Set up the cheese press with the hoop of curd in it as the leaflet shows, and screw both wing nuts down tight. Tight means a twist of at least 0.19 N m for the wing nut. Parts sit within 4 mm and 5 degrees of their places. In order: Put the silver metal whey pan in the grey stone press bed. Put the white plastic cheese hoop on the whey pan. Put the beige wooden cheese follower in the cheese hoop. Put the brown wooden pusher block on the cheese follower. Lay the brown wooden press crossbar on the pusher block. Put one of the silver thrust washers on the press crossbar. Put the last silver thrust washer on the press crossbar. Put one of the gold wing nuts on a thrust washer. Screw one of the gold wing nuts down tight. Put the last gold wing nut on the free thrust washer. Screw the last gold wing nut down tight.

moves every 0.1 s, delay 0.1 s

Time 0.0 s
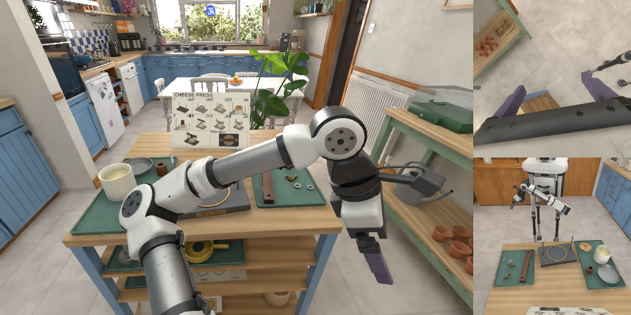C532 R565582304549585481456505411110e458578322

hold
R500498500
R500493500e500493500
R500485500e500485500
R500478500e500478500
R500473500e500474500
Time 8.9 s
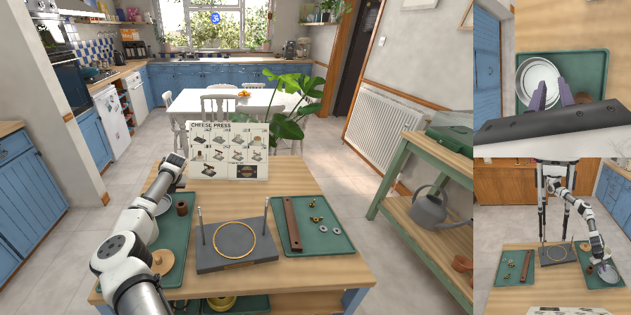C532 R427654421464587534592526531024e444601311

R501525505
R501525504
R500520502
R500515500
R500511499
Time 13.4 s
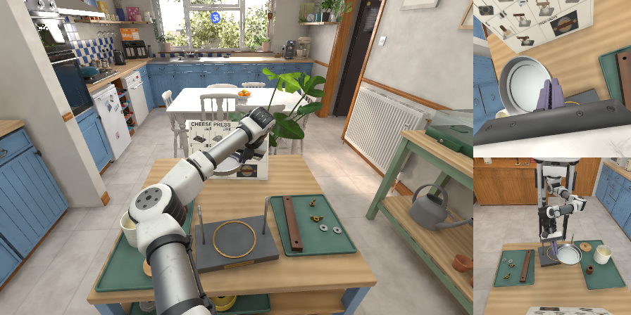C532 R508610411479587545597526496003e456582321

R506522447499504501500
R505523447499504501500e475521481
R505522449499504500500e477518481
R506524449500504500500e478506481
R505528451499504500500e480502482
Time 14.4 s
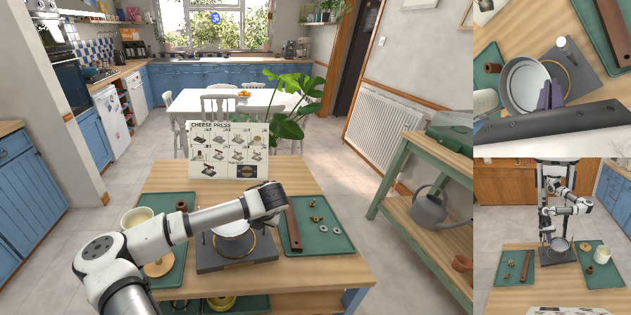C532 R514643367485587548595526482003e438600305

R500522497
R500514499500501501500
R500508500
R500504500
hold
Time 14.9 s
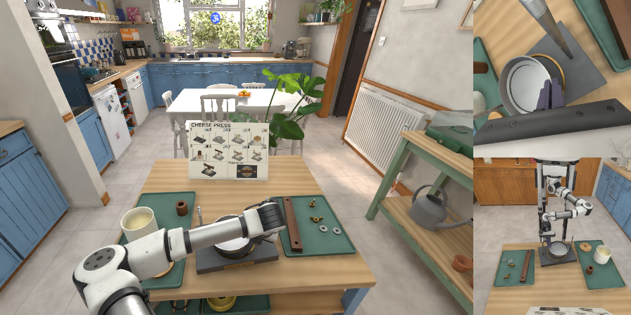C532 R514652366486587548595526480003e438603304

hold
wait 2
R503505502500500502500
R506511504500500504500
R507513505500500505500
R505510504500500504500
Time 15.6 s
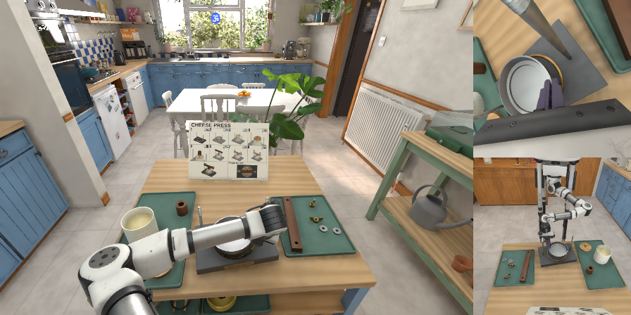C532 R516656367484587547594529480003e441604307

R502508501
R500507500
R500506500
R501505500
R500503500
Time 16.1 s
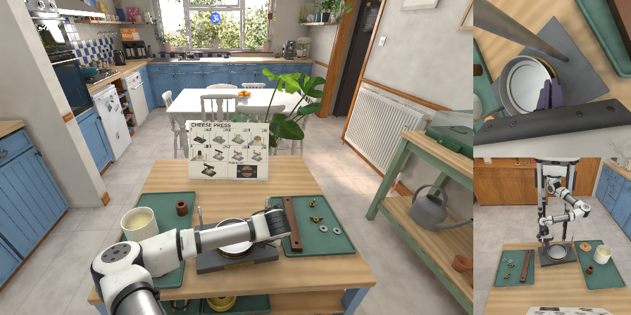C532 R516660368482586547593530480003e442605307

R500501499
hold
hold
R500499500500500501500
hold
hold
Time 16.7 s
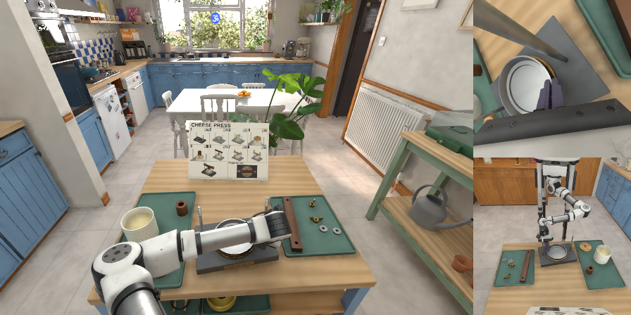C532 R517660368482586548593531480003e442605307

hold
R500500500500500500516
hold
hold
hold
R500500500500500500500
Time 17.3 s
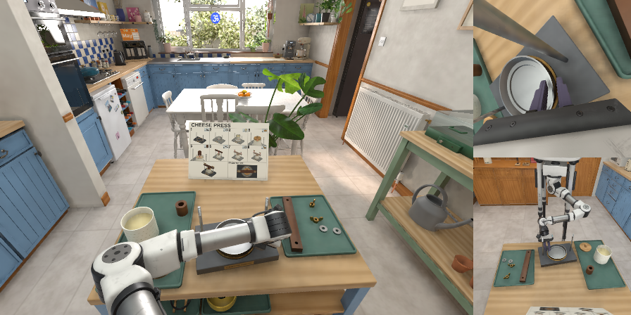C532 R517660368482586548593531480019e442605307

hold
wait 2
R500492500499500500512
R499482499
R496467498500498499500
R492456495500496497500
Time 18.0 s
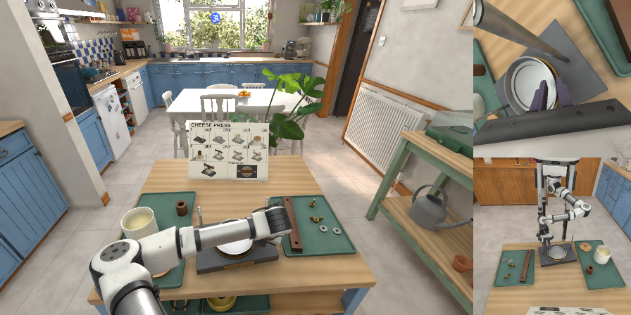C532 R516653367482586547593530481024e441602308

R481453489500494496500
R470459482500493496500
R459471477501492496500
R453483474501493496500
R449493471501494496500
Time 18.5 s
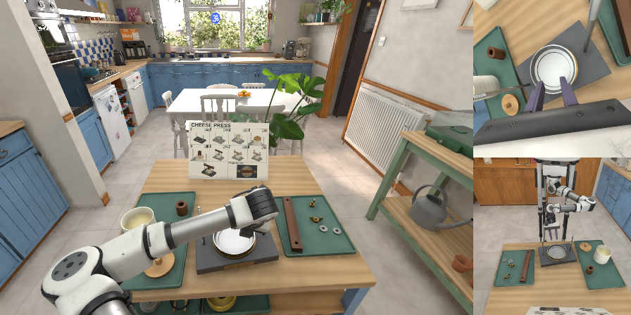C532 R500635358483587546597523492031e428597293

R449499470501494497500
R448501472501494497500e474510433
R447501474500494497500
R445500479500494497500
R444500484501494496500
